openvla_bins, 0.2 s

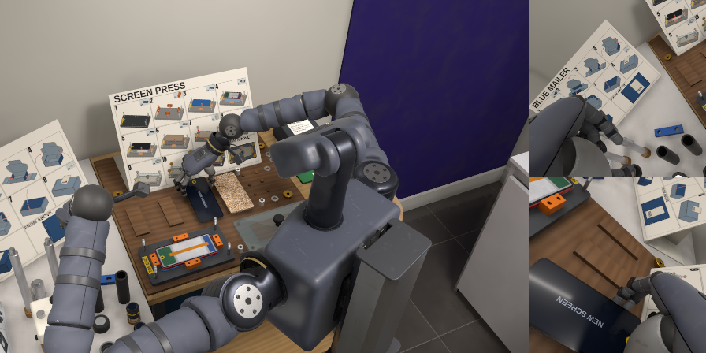R -200 32 1807, -11 69 71, -89 24 -38, 69, tips 15 3 124, 23 87 125, 6 87 125, -10 40 60, -21 40 54. L -358 124 1278, -7 73 68, 54 60 -59, 14, tips 15 -27 124, 15 -67 125, 6 -43 74, -10 -40 66, -21 -39 60. Base. Camera 1311, 7 -73 -68

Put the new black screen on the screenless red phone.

128 116 109 128 110 111 144 128 128 128 128 128 128 128 128 128 128 128 127 128 128 127 128 128 128 128 128 128 36 128 128 128 128 128 128 128 128 128 128 128 128 128 128 128 128 128 128
